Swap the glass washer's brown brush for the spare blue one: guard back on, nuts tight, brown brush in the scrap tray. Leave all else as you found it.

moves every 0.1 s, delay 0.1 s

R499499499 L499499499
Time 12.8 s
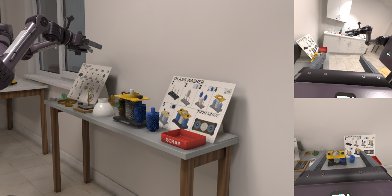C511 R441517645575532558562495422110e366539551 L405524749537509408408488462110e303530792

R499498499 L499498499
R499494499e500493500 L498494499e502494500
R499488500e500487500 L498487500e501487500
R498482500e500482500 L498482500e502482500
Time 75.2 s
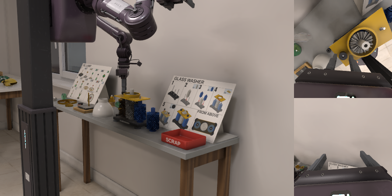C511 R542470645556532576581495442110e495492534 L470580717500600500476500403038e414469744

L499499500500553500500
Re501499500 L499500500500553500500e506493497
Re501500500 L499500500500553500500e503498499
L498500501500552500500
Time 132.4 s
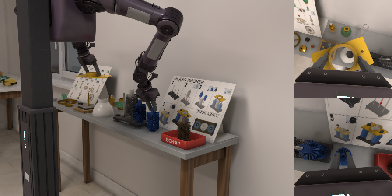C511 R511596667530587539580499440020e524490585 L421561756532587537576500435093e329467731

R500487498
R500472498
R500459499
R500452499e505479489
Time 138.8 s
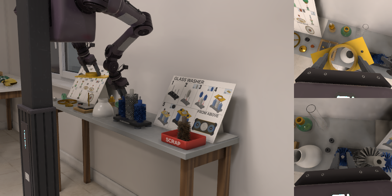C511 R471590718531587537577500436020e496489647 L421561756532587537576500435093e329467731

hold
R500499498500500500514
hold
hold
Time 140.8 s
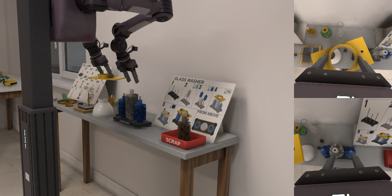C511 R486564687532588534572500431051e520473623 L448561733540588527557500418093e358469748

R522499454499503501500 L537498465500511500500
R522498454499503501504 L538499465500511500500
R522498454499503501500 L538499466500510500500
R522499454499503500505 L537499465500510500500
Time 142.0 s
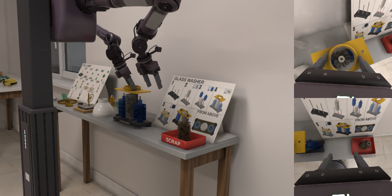C511 R512562636533590527564500423068e519468553 L483575702547587512526500403093e406479747

L498505501
L499503500
L499501500
hold
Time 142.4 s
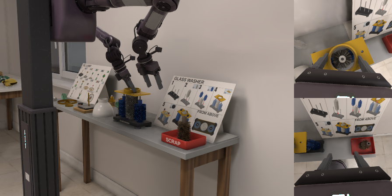C511 R512563636533590527564500423071e518468553 L483577703547587512526500403093e406480746

L498499500
hold
hold
hold
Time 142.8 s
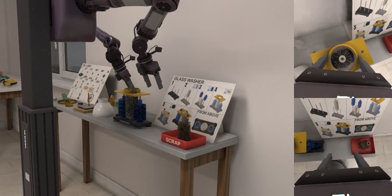C511 R512562636533590527564500423071e518468553 L483577703547587512526500403093e406480746

R499499500
hold
L498499501
hold
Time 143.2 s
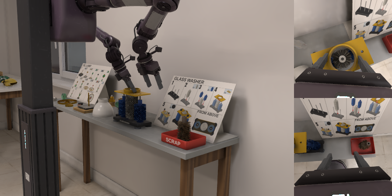C511 R512562636533590527564500423071e518468553 L483577703547587512526500403093e406480747

hold
L498499500
L498500500
L498501500
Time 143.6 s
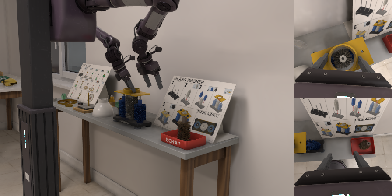C511 R512562636533590527564500423071e518468553 L483577703547587512526500403093e405480747

L498503500
L498504500
L498504500
L498503500
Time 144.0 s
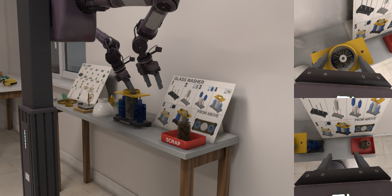C511 R512562636533590527564500423071e518468553 L483579703547587512526500403093e406480746

L499503500
L499504500
L498504500
L498503499
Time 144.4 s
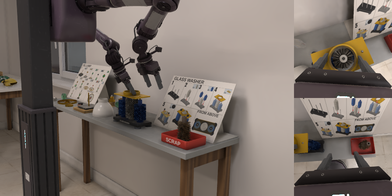C511 R512562636533590527564500423071e518468553 L482581703547587512526500403093e406481746

L499503500
L499504500
L499504500
L499503500
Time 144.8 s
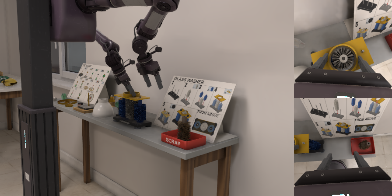C511 R512562636533590527564500423071e518468553 L483583703547587512526500403093e406482746

L498502500
hold
hold
hold
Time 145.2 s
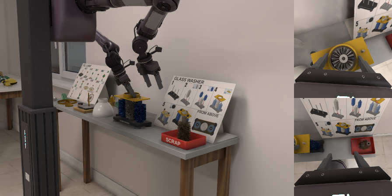C511 R512562636533590527564500423071e518468553 L483584703547587513526500403093e406483746

L499501500500500500517
hold
hold
hold
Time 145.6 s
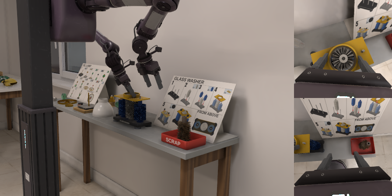C511 R512562636533590527564500423071e518468553 L482584703547587513526500403099e406483746

L499500500
hold
L498495500
L494482499
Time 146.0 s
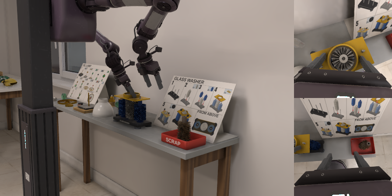C511 R512562636533590527564500423071e518468553 L482583703547587513526500403110e406483746

L490470499499498500500
L487468502498493500500
L486473506497489501492
L489484510496485502500e497493503
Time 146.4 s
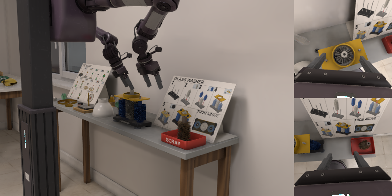C511 R512562636533590527564500423071e518468553 L477571704545588514535497406110e401478748

L492494512495483502488
L493500513495483502500
L493502513495483502495
L493502512496483502500
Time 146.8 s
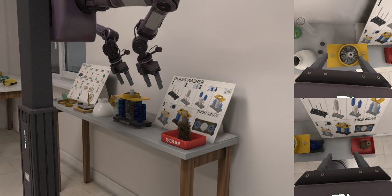C511 R512562636533590527564500423071e518468553 L475570709538591518558492419093e400478749

L492503512496483501496
L493503512495483501500
L493503512495483502495
L493503512495483502500
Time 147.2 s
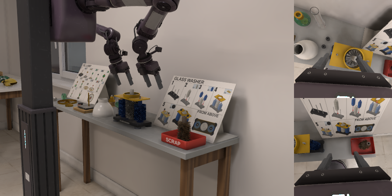C511 R512562636533590527564500423071e518468553 L472571715531593521578488438084e399480749

L493502511495484501496
L493502511495484501500
L493503512495483502495
L493503511495483502500
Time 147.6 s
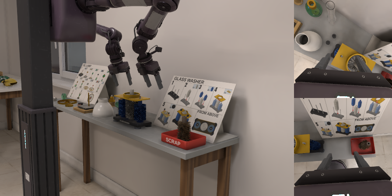C511 R512562636533590527564500423071e518468553 L469573720523595520591486461075e397481749

L493503511496483502496
L493502511496483502500e501500500
L493502511495483501495e499499500
L494502512495483501500
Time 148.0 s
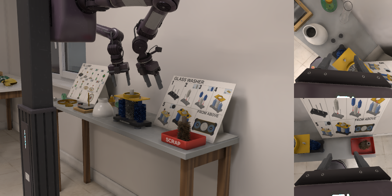C511 R512562636533590527564500423071e518468553 L466574725516597518598486488066e396481749

L493503512495483502496
L493503511495484502500
L493503510495484501495
L493503510495483501500
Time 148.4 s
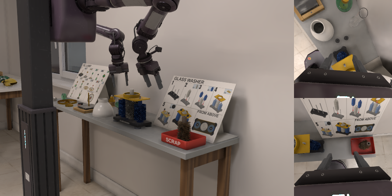C511 R512562636533590527564500423071e518468553 L464576730509599514598489515057e394482749

L493503510495483502495
L493504511495483502500
L494505511495483501493
L494508510496483501500
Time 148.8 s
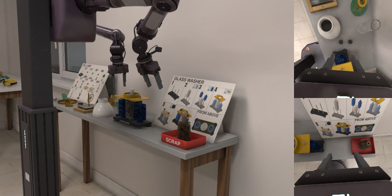C511 R512562636533590527564500423071e518468553 L461578735504600507591494541045e392483749

L494511510496483502500
L494518510495484502500
L495528509495486501500
L496540505497491500500e508515494
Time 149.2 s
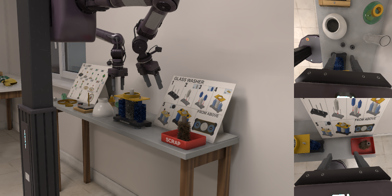C511 R512562636533590527564500423071e518468553 L459587740500600500578500563045e392488748

L498548502
L499550500
L499547499501500500500
L499537499
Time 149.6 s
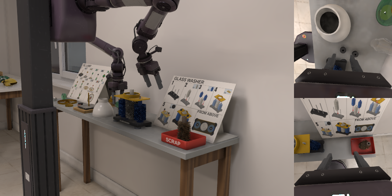C511 R512562636533590527564500423071e518468553 L459608740499600500576501565045e397497743

L499525499
L499512499
hold
hold
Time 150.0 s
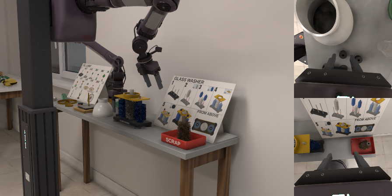C511 R512562636533590527564500423071e518468553 L459615740500600500576500565045e400500741

hold
L500507499
L500515499
L500516499
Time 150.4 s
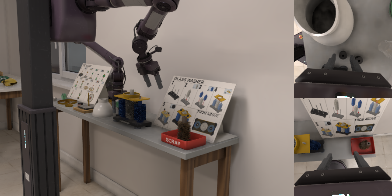C511 R512562636533590527564500423071e518468553 L459619740500600500576500565045e401502739

L499513500
L499507500
L499501500
hold
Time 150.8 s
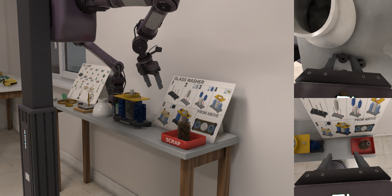C511 R512562636533590527564500423071e518468553 L459623740500600500576500565045e402504738

L499499499500500500473
hold
hold
hold
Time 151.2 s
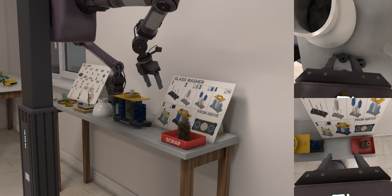C511 R512562636533590527564500423071e518468553 L459623740499600500576500565045e402504738

hold
hold
hold
hold
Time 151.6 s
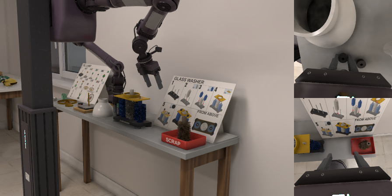C511 R512562636533590527564500423071e518468553 L459623740499600500576500565028e402504738

L499484500
L499467500
L499456501e488477516
L498450500e488476515
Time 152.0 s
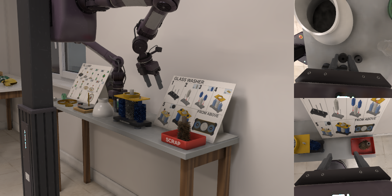C511 R512562636533590527564500423071e518468553 L459610740500600500576500565028e398498743

L499448500e489476513
L499447499e490476511
L499447499e491478509
L501449498499499500500e495480507
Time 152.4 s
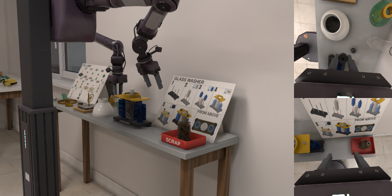C511 R512562636533590527564500423071e518468553 L459587740500600500576500565028e392487748

L507454488499496500500e505480505
L514462476500493500500e520477502
L521477465500489501500e533477498
L526491458500486501500e541488492
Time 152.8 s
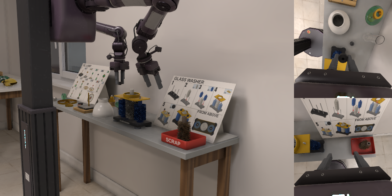C511 R512562637533590527564500423071e518468553 L465571731500600500568500573028e398477749

L528497456500486500500e543495487
L528497456500486500500e542496484
L527497456500485500500e541497481
L526498456500485500500e542497477
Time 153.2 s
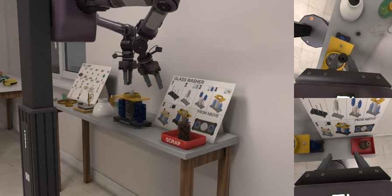C511 R512562636533590527564500423071e518468553 L478570711499600500550500586028e417475742

L527498456500486499500e540499474
L527499456499486499500e539497471
L523503462499487499500e533499472
L518508471500490500500
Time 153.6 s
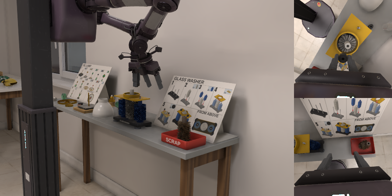C511 R512562636533590527564500423071e518468553 L491570692500600500531500595028e434474730

L509516484500495500500
L501520495500498499500
L498516500
L498508501
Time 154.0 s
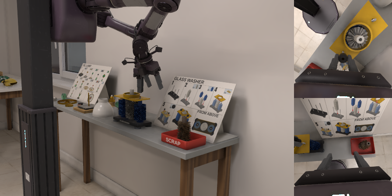C511 R512562636533590527564500423071e519468553 L493578688500600500525500597028e437479726

L499504500
L499503499
hold
L498500501
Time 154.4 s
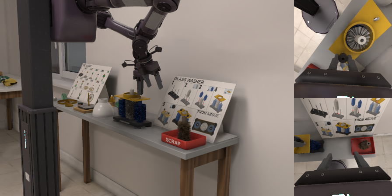C511 R512562636533590527564500423071e518468553 L493580688500600500526500597028e437480725

hold
hold
hold
hold
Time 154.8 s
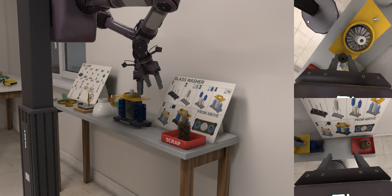C511 R512562636533590527564500423071e518468553 L493580688500600500526500597028e437480725

L499500499
L499501499
L498502500
L498503500
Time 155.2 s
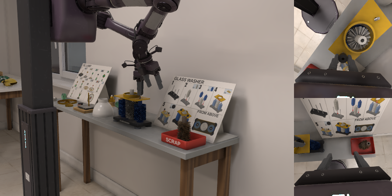C511 R512562636533590527564500423071e518468553 L493580688500600500526500597028e437481725

L498503500
L498503500
L499503500
L499503500
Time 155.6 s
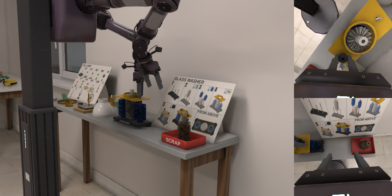C511 R512562636533590527564500423071e518468553 L493582688500600500526500597028e437482725

L499503500
L499503500
L498502500
L499499500
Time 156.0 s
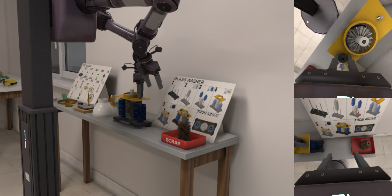C511 R512562636533590527564500423071e518468553 L493583688500600500526500597028e437482724

hold
hold
hold
hold
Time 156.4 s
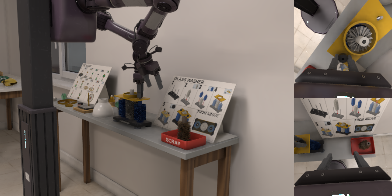C511 R512562636533590527564500423071e518468553 L493583688500600500526500597028e437482724

hold
L499499499500522500500
L499499499500545500500
L499499499500551500500
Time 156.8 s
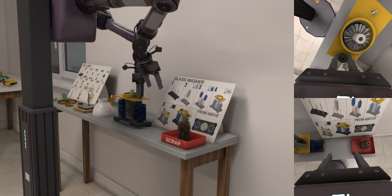C511 R512562636533590527564500423071e518468553 L493583688500600500556500583028e438480724

L499499499500552500500e507483495
L499499499500552500500
L499499499500551500500
L499499500500551500500e508483492
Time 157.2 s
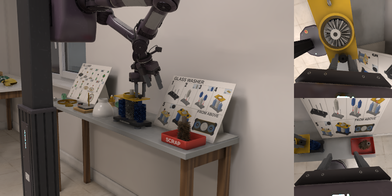C511 R512562636533590527564500423071e518468553 L493583688500600500598500517028e441473722

L499499500500552500500
L499499500500552500500
L499499500500551500500
L499499500500551500500e504493493
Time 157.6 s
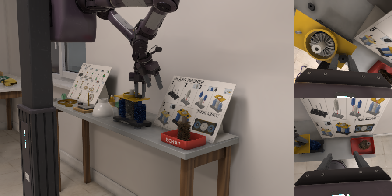C511 R512562636533590527564500423071e518468553 L493584688500600500581500441028e444466719

L499499500500552500500e501499496
L499499500500552500500e500502498
L499499500500551500500e501501498
L499499500500551500500e502499497
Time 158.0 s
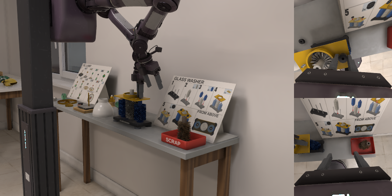C511 R512562636533590527564500423071e518468553 L493584688500600500515500401028e444465718

L499499500500552500500e501502499
L499499500500552500500e501503500
L499499500500551500500e501502499
L499499500500551500500e502502499
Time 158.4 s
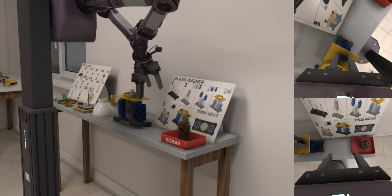C511 R512562636533590527564500423071e518468553 L493584688500600500439500421028e444465718

L499499500500552500500e503499498
Re501500501 L499499499500552499500e502499497
L499499499500548499500e500502500
L499499499500529500500
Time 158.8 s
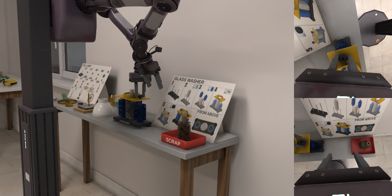C511 R512562636533590527564500423071e518468553 L493584688500600500401500486028e445465718

L499499499500510500500
hold
hold
L499499499500499499510
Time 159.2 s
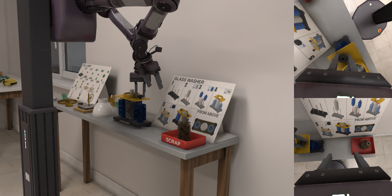C511 R512562636533590527564500423071e518468553 L493584688499600500400499496028e445465717

hold
hold
hold
hold
